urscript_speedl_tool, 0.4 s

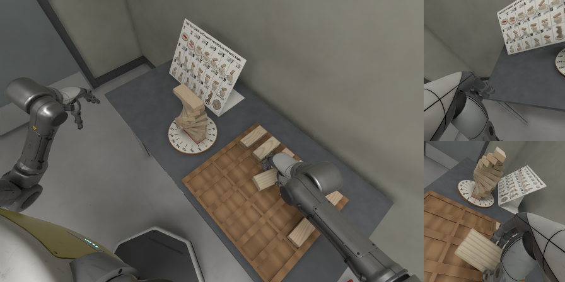R 216 710 285, 0 100 -1, -40 1 92, 45, tips 14 20 134, 26 81 135, 7 81 135, -11 45 62. L -458 638 504, 0 100 -1, -11 -1 -99, 104, tips 9 10 133, 25 -112 135, 6 -113 135, -11 -113 131. Base. Camera 1587, 0 86 52, 100 -1 0

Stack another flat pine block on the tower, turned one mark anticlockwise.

speedl(in_tool([0.054, 0.183, -0.149, 0.00, 0.01, 0.49]), a=5) # right
rq_move(181) # right
set_thumb([0.000, 0.000, 0.000]) # right
set_index([0.000, 0.003, 0.001]) # right
set_middle([0.000, 0.000, 0.000]) # right
set_ring([0.000, 0.004, -0.002]) # right
speedl(in_tool([0.000, 0.000, 0.000, 0.00, 0.00, 0.00]), a=5) # left
rq_move(0) # left
set_thumb([0.000, 0.000, 0.000]) # left
set_index([0.000, 0.000, 0.000]) # left
set_middle([0.000, 0.000, 0.000]) # left
set_ring([0.000, 0.000, 0.000]) # left
set_base([0.000, 0.000, 0.000])
